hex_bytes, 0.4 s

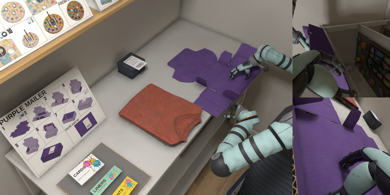R 522 1126 1228, -1 100 1, -100 -1 5, 68, tips 13 0 105, 18 79 106, 3 80 105. L 409 1128 974, -59 68 43, -59 1 -81, 40, tips 13 -13 104, 18 -66 105, 4 -66 105. Base. Camera 1140, 0 72 69, 100 0 0

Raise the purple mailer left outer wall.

80080080080080080027180080080080080080080080080092678296287E5178858DD8007B980080282E800800811800800800800
